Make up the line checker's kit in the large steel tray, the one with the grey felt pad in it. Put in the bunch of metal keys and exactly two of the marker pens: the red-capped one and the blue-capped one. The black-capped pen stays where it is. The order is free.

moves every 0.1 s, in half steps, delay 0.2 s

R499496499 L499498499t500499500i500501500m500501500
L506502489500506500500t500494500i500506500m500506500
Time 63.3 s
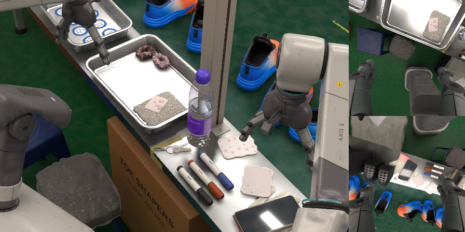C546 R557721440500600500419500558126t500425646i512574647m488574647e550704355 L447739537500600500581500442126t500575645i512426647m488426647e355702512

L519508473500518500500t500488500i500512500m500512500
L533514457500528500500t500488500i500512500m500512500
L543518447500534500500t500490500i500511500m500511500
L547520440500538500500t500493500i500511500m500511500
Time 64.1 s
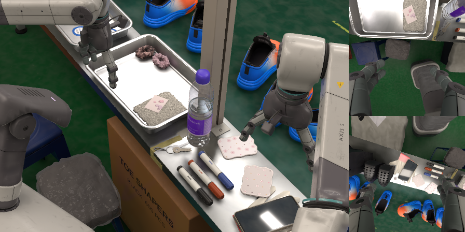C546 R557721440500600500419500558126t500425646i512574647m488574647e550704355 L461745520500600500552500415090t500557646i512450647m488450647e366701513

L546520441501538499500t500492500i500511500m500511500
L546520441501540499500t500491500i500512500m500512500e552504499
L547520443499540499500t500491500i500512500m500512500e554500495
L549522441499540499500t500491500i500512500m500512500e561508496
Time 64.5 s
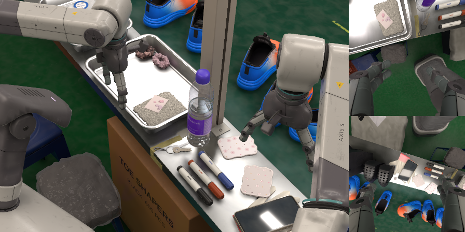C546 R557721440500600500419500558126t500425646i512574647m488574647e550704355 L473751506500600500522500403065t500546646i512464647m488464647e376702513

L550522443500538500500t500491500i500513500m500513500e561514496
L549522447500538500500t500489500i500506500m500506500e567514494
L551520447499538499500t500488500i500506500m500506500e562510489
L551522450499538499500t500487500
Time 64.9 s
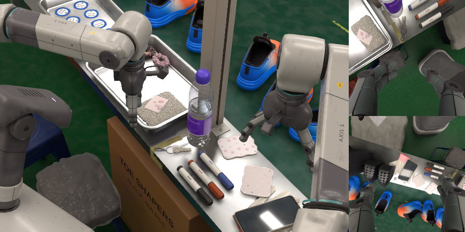C546 R557721440500600500419500558126t500425646i512574647m488574647e550704355 L483756495499600500497500400044t500537646i512476647m488476647e388703511

L556524451501538499500t500497499i500502499m500502499
L558526457501538499500t500493498i500507498m500507498
L561526460499540499500t500496500i500501500m500501500
L564526465499540499500t500494499i500503500m500503500
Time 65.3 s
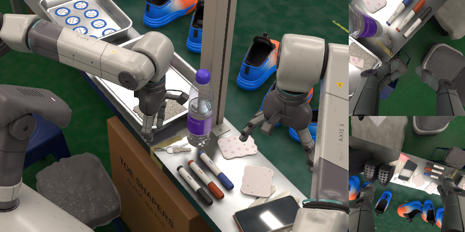C546 R557721440500600500419500558126t500425646i512574647m488574647e550704355 L495761485500600500470500405030t500527645i512480646m488480646e401706508

L565526475500538500500t500488497i500507498m500507498e571524470
L568526487501538499500t500499500i500499500m500499500
L571526501500540497500t500501501i500497501
L569528511499540499500
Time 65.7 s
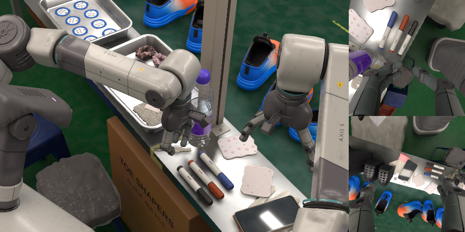C546 R557721440500600500419500558126t500425646i512574647m488574647e550704355 L510767480499600500444500417016t500517644i512485645m488485645e416711502

L566532519500538500500m500497501
L561538519501538499500
L554546518500534497500
L541548513500524497500
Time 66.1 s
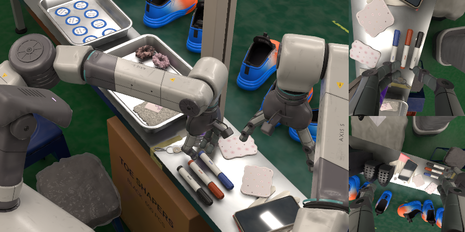C546 R557721440500600500419500558126t500425646i512574647m488574647e550704355 L526776484499600500421499439024t500521645i512480647m488480647e429719495

L524548507e530532476
L508534503501502499500
L501514501
hold
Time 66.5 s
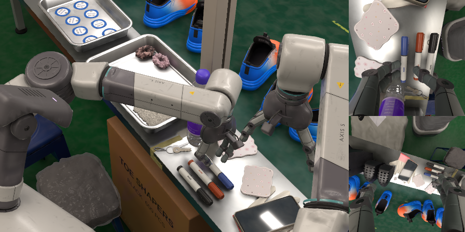C546 R557721440500600500419500558126t500425646i512574647m488574647e550704355 L531785485500600500416500445024t500521645i512480647m488480647e434725491

hold
hold
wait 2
L493492499
hold
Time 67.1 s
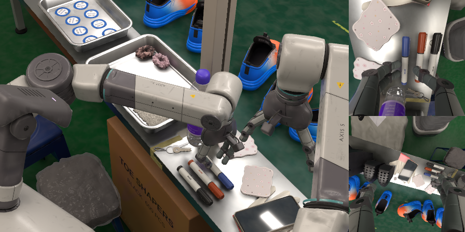C546 R557721440500600500419500558126t500425646i512574647m488574647e550704355 L532785486500600500416500445024t500521645i512480647m488480647e434726491

hold
hold
L497516500
L499532501
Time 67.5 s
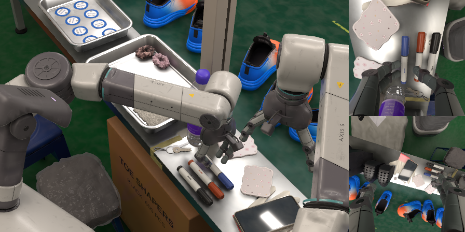C546 R557721440500600500419500558126t500425646i512574647m488574647e550704355 L531785486500600500416500445024t500521645i512480647m488480647e434725491

L503538506
L507530507
L507524504
L506514503
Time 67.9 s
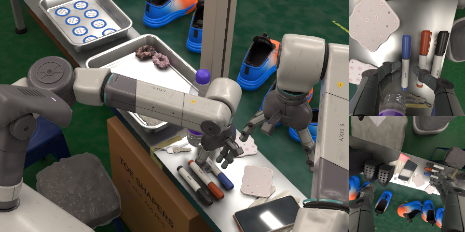C546 R557721440500600500419500558126t500425646i512574647m488574647e550704355 L532792487500600500417500445024t500521645i512480647m488480647e435730491

L501506501
hold
Li500499500
hold
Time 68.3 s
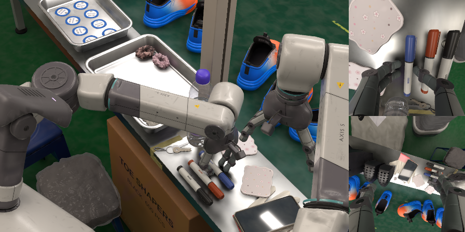C546 R557721440500600500419500558126t500425646i512574647m488574647e550704355 L534794487500600500416500445024t500521645i512480647m488480647e436731490

hold
hold
Lt500495500i500505500m500505500
hold
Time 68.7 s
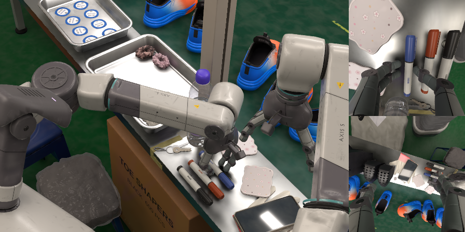C546 R557721440500600500419500558126t500425646i512574647m488574647e550704355 L534794487500600500416500445024t500521645i512480647m488480647e436731490

Lt500495500i500505500m500505500
Lt500495500i500505500m500505500
Lt500500501i500505500m500505500
Lt500498499i500502499m500502499
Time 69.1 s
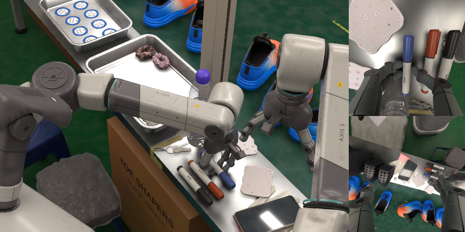C546 R557721440500600500419500558126t500425646i512574647m488574647e550704355 L534794487500600500416500445015t500516646i512484647m488484647e436731490

Lt500492496i500506497m500506497
Lt500486494i500509496m500509496
L496486499t500484493i500511496m500510496
L494464500t500485494m500510496e506484492
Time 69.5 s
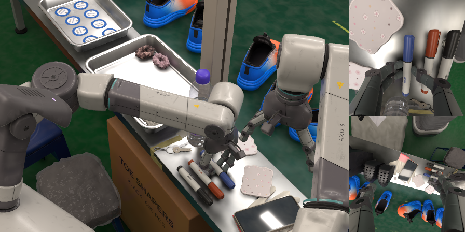C546 R557721440500600500419500558126t500425646i512574647m488574647e550704355 L534794487500600500416500445012t500515645i512486646m488486646e436731490

L487440501m500511496
L475424503i500511496
L452422505
L425434509500498500500e441462549
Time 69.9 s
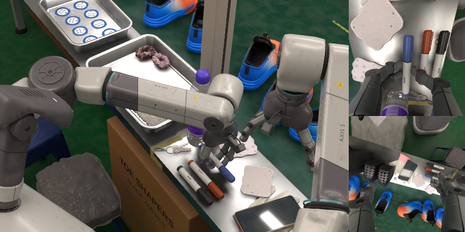C546 R557721440500600500419500558126t500425646i512574647m488574647e550704355 L531784487500600500416500445012t500515645i512486646m488486646e434725492

L405450512e423466561
L392470516e412476564
L391490526499498501500e412494561
L396494543e409494553
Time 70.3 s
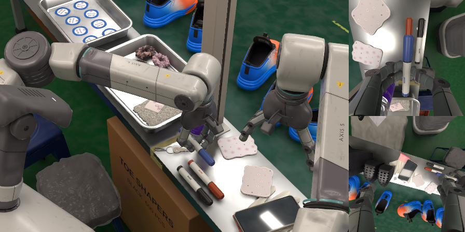C546 R557721440500600500419500558126t500425646i512574647m488574647e550704355 L513774490501600500417501444012t500515645i512486646m488486646e417718504

L407498557
L419496574
L434498587
L448498596499498501500e455514519
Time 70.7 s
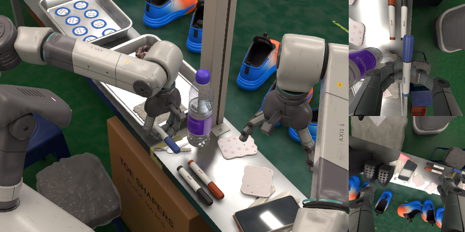C546 R557721440500600500419500558126t500425646i512574647m488574647e550704355 L494773502501600500417500444012t500515645i512486646m488486646e397717515

L459498604e467510512
L471498604501498501500e483514508
L479498607e496514504
L483500612e508516503
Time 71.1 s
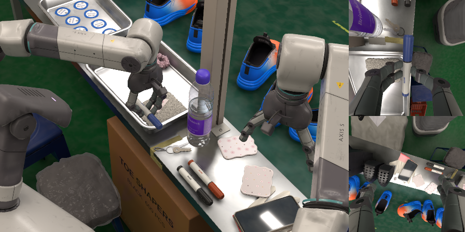C546 R557721440500600500419500558126t500425646i512574647m488574647e550704355 L485773523500600499418500443012t500515645i512486646m488486646e388719518

L489498612501498499500e520516500
L490502610e528518497
L490500607e538514493
L489504606500498500500
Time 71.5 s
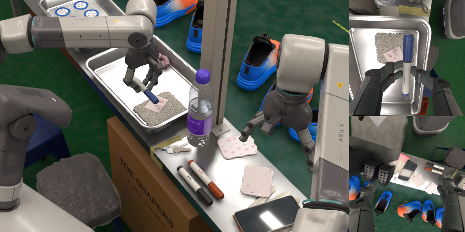C546 R557721440500600500419500558126t500425646i512574647m488574647e550704355 L483774547500600499419500442012t500515645i512486646m488486646e390722518

L490518602
L491542590
L492558569
L494562540
